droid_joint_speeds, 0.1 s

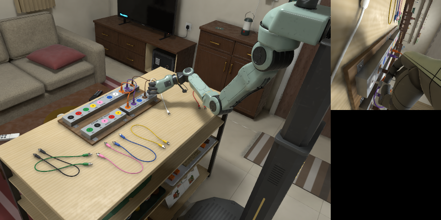R joints 26 24 71 67 -76 -153, 746 -94 81, 89 11 -45, -13 99 -1, 0, tips 23 43 129, 25 68 131, 8 54 76, -14 52 67. Torso joints 656. Base. Camera -179 964 931, 49 -65 -58, -76 -64 9

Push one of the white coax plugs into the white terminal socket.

[0.00, 0.00, -0.07, 0.02, 0.02, -0.06, 1.00, 0.000, 0.000, 0.000, 0.000, 0.000, 0.000, 0.000, 0.000, 0.000, 0.000, 0.000, 0.000, 0.000, 0.000, 0.000, 0.00]
